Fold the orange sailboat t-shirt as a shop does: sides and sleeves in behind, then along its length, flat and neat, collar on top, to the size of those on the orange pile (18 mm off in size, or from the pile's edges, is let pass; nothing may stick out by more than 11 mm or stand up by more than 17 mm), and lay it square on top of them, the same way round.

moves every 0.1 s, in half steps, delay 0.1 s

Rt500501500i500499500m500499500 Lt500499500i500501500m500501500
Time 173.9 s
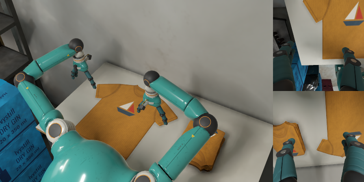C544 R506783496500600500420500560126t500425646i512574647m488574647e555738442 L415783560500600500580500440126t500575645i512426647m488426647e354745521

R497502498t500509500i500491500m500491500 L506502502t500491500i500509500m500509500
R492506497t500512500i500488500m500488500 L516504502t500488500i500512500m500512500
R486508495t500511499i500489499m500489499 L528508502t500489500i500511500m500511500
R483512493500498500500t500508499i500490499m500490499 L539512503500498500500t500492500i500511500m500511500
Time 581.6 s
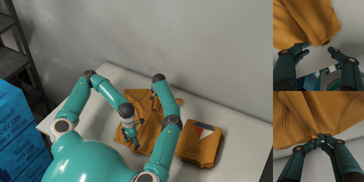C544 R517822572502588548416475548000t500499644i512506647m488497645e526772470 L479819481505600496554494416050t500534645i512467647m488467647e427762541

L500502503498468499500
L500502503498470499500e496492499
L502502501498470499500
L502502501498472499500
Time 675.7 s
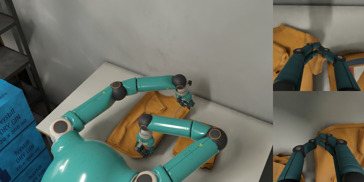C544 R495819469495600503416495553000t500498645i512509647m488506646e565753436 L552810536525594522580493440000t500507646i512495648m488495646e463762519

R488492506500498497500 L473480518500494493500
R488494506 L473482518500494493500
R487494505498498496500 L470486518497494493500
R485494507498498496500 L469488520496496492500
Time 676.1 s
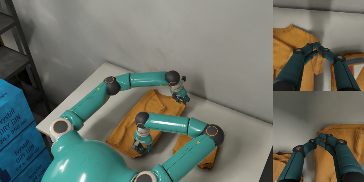C544 R493817470497600502415496552000t500498645i512509647m488506646e563752439 L547806540529593523582489443000t500507646i512495648m488495646e455760526

R484496508498498496500 L466490520494496491500
R485498507498498496500 L463490521494494491500
R485498507498498496500 L461490521495494494500
R484498508498498496500e478490521 L461492521495494494500
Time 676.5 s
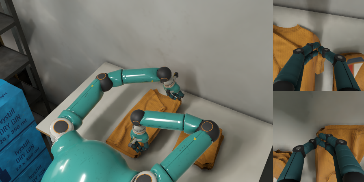C544 R489816472500600500414500551000t500498645i512509647m488506646e557750445 L538803545535591521583481448000t500507646i512495648m488495646e443760534

R484498508498498496500e476486520 L461496521494494491500
R484498508498498496500e479492519 L463498521494494491500
R485500507496498495500 L466500520493494493500
R487502508496498495500 L467506519492496494500
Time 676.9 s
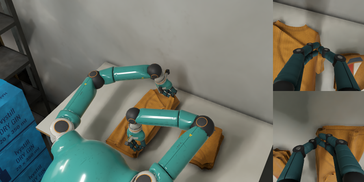C544 R486816474504600498413504549000t500498645i512509647m488506646e553748450 L530802549539590519584474452000t500507646i512495648m488495646e432762539

R487504508498498496500 L467510519492496494500
R487504508498498496500 L467514519492496494500
R487506508498498496500 L467518516492496494500
R488508506498500496500 L468520517490494493500
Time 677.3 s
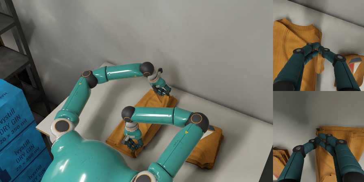C544 R483817475507600496413508548000t500498645i512509647m488506646e549748453 L524804553542589515584468456000t500507646i512495648m488495646e425764541

R488508506498500496500 L470520515490494493500
R488508506498498496500 L472522515492496494500
R488508506498498496500 L472522515491498496500
R491508506498500496500 L472520515489498495500e465506505
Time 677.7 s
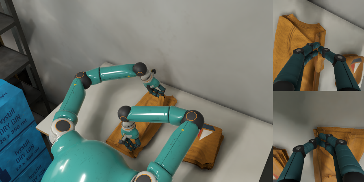C544 R481818477510599495413511547000t500498645i512509647m488506646e545749456 L518808556546588511584461462000t500507646i512495648m488495646e417768543

R491508506498500496500 L474520513489498495500e463508503
R491508506498498496500 L476524513491498496500
R492510504498498496500 L479524512491498496500
R492510504 L480520511493498495500
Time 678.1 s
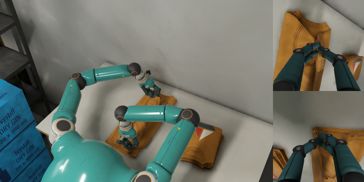C544 R479820478513599493413515546000t500498645i512509647m488506646e541750459 L512813559549587505583455466000t500507646i512495648m488495646e410770544

R493508503500500497500 L484518508493498495500
R496506502500498497500 L488516506
R497504500 L491512506496500499500
R497504500498500499500 L493508503497500498500
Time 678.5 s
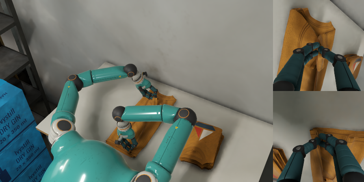C544 R478822479515599492413517546000t500498645i512509647m488506646e539751461 L509817561551586501582451470000t500507646i512495648m488495646e405773544

hold
hold
hold
hold
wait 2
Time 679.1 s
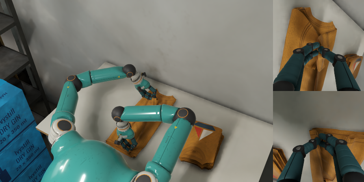C544 R477822479516598492413518545000t500498645i512509647m488506646e538751462 L508818561552585500581450471000t500507646i512495648m488495646e404774544

hold
R499502502 L499502502
L498504503
R496504502 L495506504497500500500
R494504501 L493506503
R493506503 L492508504
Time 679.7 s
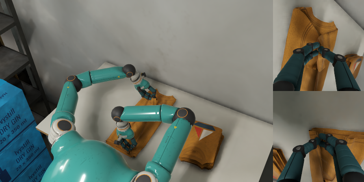C544 R477823479516598492413518546000t500498645i512509647m488506646e537751462 L507819562552585499582450471000t500507646i512495648m488495646e404774544

R493506503 L492508504
R495506504 L492508504499500502500
R495506504 L492508504
R493506503 L492508504
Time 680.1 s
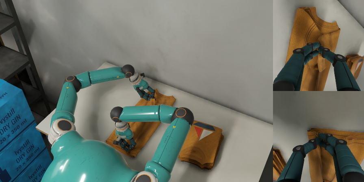C544 R475824480516598492413518545000t500498645i512509647m488506646e536752463 L505821563552586499582450471000t500507646i512495648m488495646e402775544

R493506503 L492508504497500500500
R495506504500500497500 L492508504
R495508504 L492510504
R493506503 L492508504
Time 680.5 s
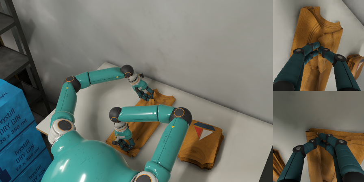C544 R474826480517598491413519545000t500498645i512509647m488506646e534753464 L503823564551586498582450472000t500507646i512495648m488495646e401776544

R494506501 L492506504
R497504500 L495504504497500500500
R499502502 L497504500
R499502502
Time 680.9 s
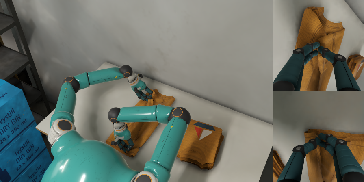C544 R473827481517598492413519545000t500498645i512509647m488506646e533754465 L502824564551586497582450473000t500507646i512495648m488495646e400776544

hold
L499500502
hold
hold
hold
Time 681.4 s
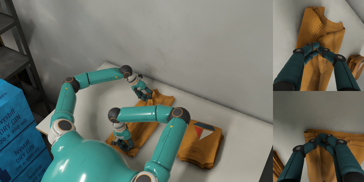C544 R473827481517598492413519545000t500498645i512509647m488506646e533754465 L502824564551586497582450473000t500507646i512495648m488495646e400776544

R500498500 L500500500502498501500i500528484
Rt500523485i500480490m500482490 L500498500t500474483i500522487m500516491
R498496499500500503500t500504494i500494495m500497496 L500496500502500504500t500492493i500505494m500502497
Rt500486499i500508499m500510499 L499496502502500504500t500510498i500489498m500488500
R499498502t500481501i500512500m500514501 Lt500514500i500485499m500484502
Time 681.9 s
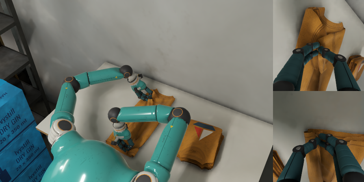C544 R473826481516598492413518545000t500497645i512509647m488506646e533754465 L502824564550587498583451473000t500507646i512495648m488495645e401776544

R499498502t500480502i500513501m500515501 L499496502502500501500t500516501i500484500m500483502
Rt500490501i500507501m500508501 Lt500509501i500491501m500492501
Rt500498500i500502500m500502500 L500498500502500501500t500503500i500497500m500498500
Lt500499500
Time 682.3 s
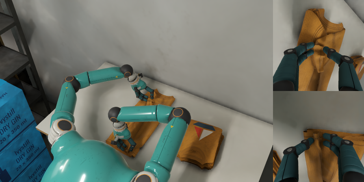C544 R473826481516598492413518545026t500477645i512520646m488521646e533753465 L502823565549587499584453472025t500522645i512480646m488479647e401775544

Lt500499500
hold
hold
R500498500 L501498498500500503500
R500498500500500503500 L502496497501500506500
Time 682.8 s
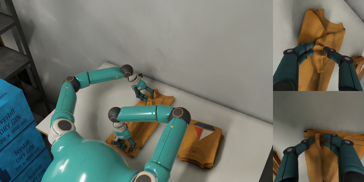C544 R473826481516598492413518545025t500479645i512520646m488520646e533753465 L502823564548588499584454472025t500521645i512480646m488480646e402775544

R500496500 L505492496502498511500
R500494500502502501500 L505488496504498515500
R500492500 L505486493504498518500
R500492500 L506486492505498521500
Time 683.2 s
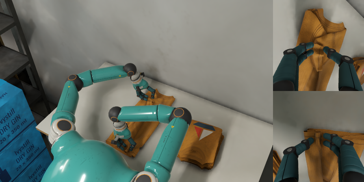C544 R473825481515599492413516546025t500479645i512520646m488520646e534753464 L503821563539592502589463472025t500521645i512480646m488480646e407772544

R501492498500502503500 L507488490507498522500
R501490498 L508492489507498522500
R500490500500502503500 L508494489507496522500
R500490500502502501500 L508496489507496522500
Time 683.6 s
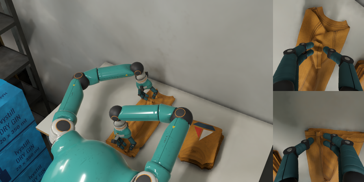C544 R473823481513599493413515547025t500479645i512520646m488520646e535752464 L504819562525597506593478472025t500521645i512480646m488480646e414769544

R500490500502502501500 L509498487505498523500
R500490500502504501500 L510500485507496525500
R503490500500508503500e507488493 L509500484507496525500
R503490500502512504500 L509498484507498525500
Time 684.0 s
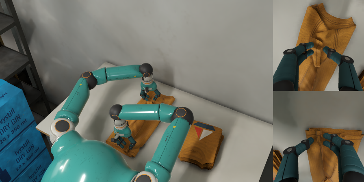C544 R473821481511599493415513551025t500479645i512520646m488520646e536750462 L505819558505599512597498474025t500521645i512480646m488480646e428765541

R501490498503516502500 L509498484507498525500
R504490498503516502500 L508502486507496525500
R506490499503516502500 L505500489505496523500
R507490497502516504500 L501502491505498521500
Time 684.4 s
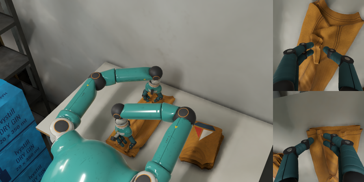C544 R474818481508599495421510561025t500479645i512520646m488520646e539749461 L506819556487598517596517477025t500521645i512480646m488480646e439763536

R505490496502516504500 L499504494504498518500
R505492496503516502500 L500510497504498515500
R508492496503516502500 L501512496504498512500
R510490497502516504500 L500512497504500512500
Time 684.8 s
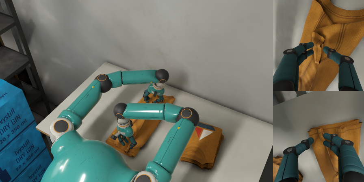C544 R475817480506600496428507569025t500479645i512520646m488520646e541748459 L506820555476595519594528478025t500521645i512480646m488480646e445764533

R510490497502516504500 L498510496504500512500
R511492495503516502500 L498508496502498511500
R511492495503516502500 L494506498
R511490495503516502500 L489504502
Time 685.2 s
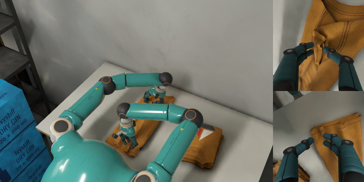C544 R477814479503600498438503578025t500479645i512520646m488520646e545746455 L505822554468592521591536480025t500521645i512480646m488480646e450765530

R511492495502516504500 L482502504
R508494496502514504500 L479502505
R508494496502510501500 L478502507
R507494497502508501500 L478500507
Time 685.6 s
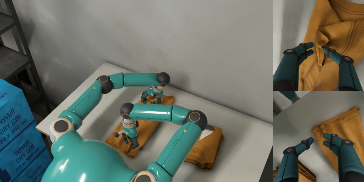C544 R479813478500600499446501584025t500479645i512520646m488520646e548746453 L501823555468592521591536480025t500521645i512480646m488480646e446765532

R506496499502506501500 L479498505
R504498498502504501500 L479498505e479484509
L479498505e477478508
R500500500500502500500e500492497 L479496505e477484508
